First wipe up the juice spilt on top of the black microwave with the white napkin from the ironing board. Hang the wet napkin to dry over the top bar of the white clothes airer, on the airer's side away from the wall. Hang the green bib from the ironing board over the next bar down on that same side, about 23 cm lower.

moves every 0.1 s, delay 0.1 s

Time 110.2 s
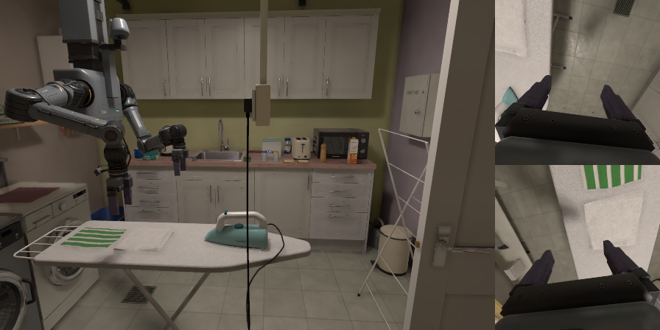C514 R374607511500600500509500600094e309509496 L408600619500600500509500600094e346571679

hold
B500501498
B501502493
B502504485
B503506477
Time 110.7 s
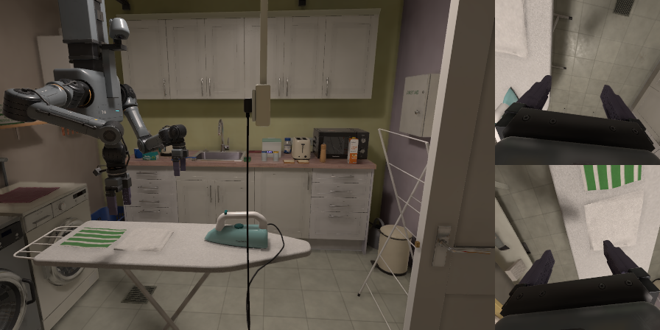C514 R371607510500600500511500599094e306509497 L408600618500600500511500599094e348571679

B504507470
B506509464
B507511458
B507513451
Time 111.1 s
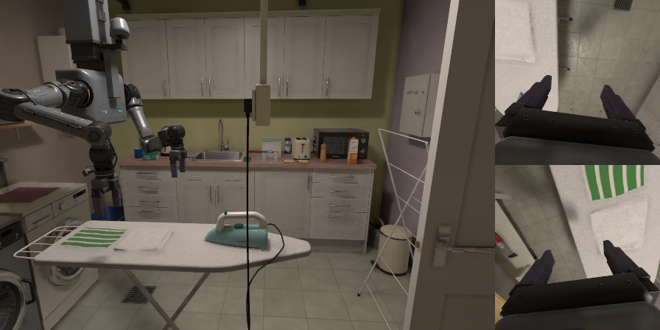C514 R359607506500600500522500598094e293509500 L407600609500600500522500598094e354571677

B508514445
B509515440
B510517435
B511518431
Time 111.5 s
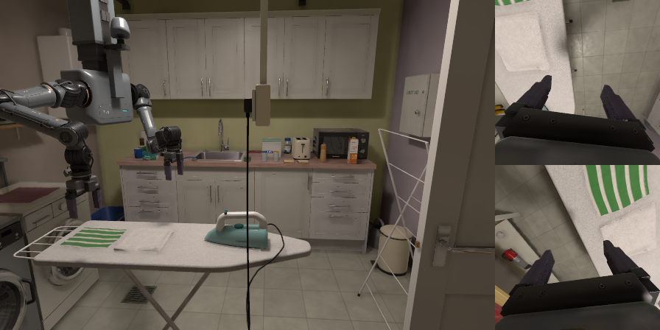C514 R338607503500600500540500592094e271509509 L404600595500600500540500592094e364571671

B511518428
B512519424
B512520422
B513520420
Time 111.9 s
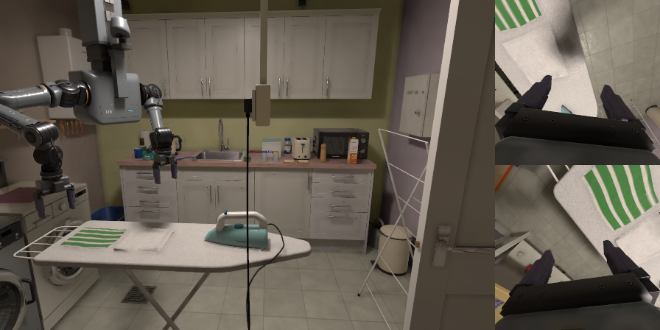C514 R311607504500600500560500580094e247509526 L396600579500600500560500580094e376571662

B513520419
B513521418
B513521419
B513520419
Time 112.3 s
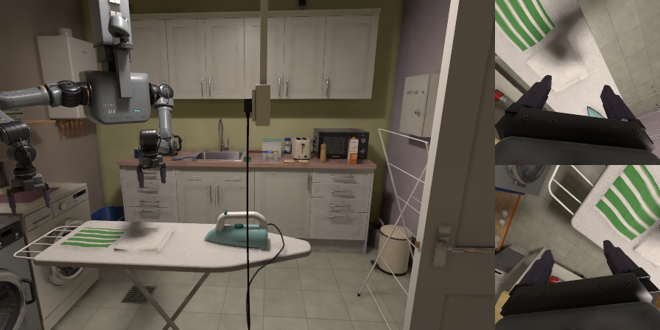C514 R283607513500600500578500562094e227509549 L384600564500600500578500562094e385571649

B512520421
B512519424
B511519426
B511518429
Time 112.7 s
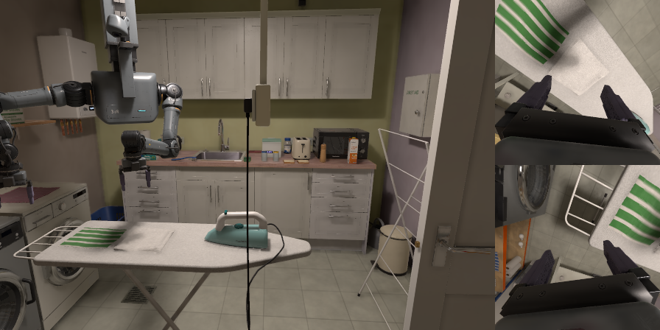C514 R259607527500600500591500542094e213509576 L369600552500600500591500542094e390571635

B510517434
B510515439
B509514444
B508513449
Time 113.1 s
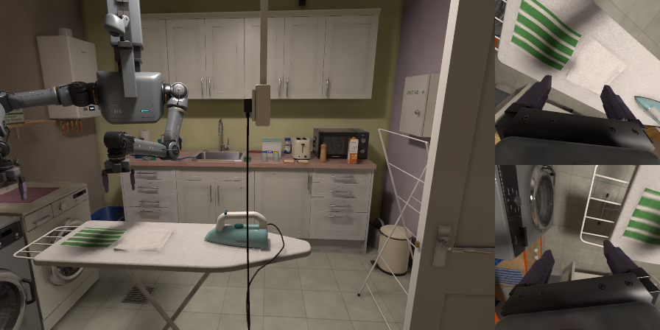C514 R242607542500600500597500524094e207509599 L355600546500600500597500524094e392571623

B506512455
B505510462
B504508469
B504506475
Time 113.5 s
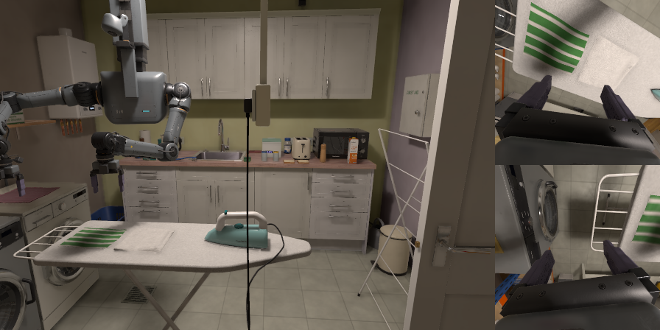C514 R233607554500600500599500512094e205509615 L346600543500600500599500512094e392571615

B503505482
B501503490
hold
hold
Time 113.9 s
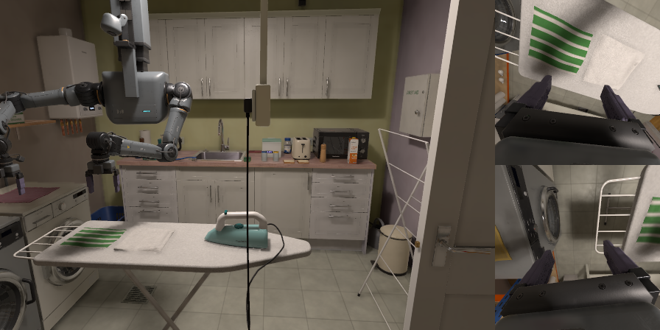C514 R231607558500600500600500508094e205509619 L344600543500600500600500508094e392571613

hold
hold
hold
R506503500500500500460 L504503500500500500466
